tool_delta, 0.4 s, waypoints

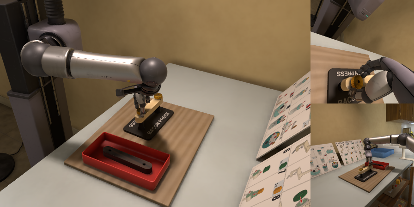R -32 466 682, 0 100 0, -23 0 97, 34, tips 12 16 104, 20 62 105, 5 63 105, -8 34 55. Base. Camera 559, 1 54 84, 100 -3 0

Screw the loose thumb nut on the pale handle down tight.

R500500500501500502491t500504500i500495500m500496500r500500500 B500500500
